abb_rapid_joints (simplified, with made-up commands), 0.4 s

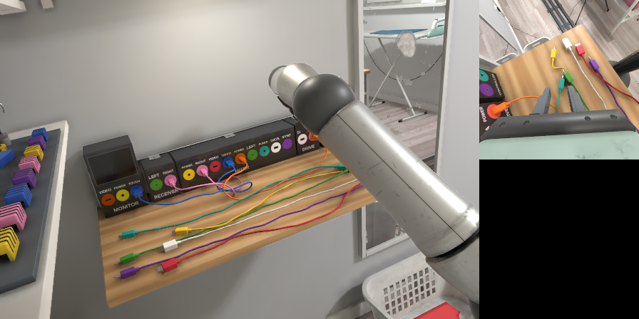R joints -7 46 -52 69 4 83 97, 541 -298 82, -35 -37 -86, -73 68 0, 34. Torso joints 460. Base. Camera -17 473 482, 72 -57 -40, -66 -73 -15
MoveAbsJ [-6.8,46.4,-51.6,68.7,4.3,82.7,96.9], v10, fine, tool0;
g_MoveTo 33.6;
Set_torso [459.8];
Set_base [0.0,0.0,0.0];

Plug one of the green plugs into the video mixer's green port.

MoveAbsJ [-1.7,52.0,-52.3,62.4,10.3,91.8,109.4], v80, fine, tool0;
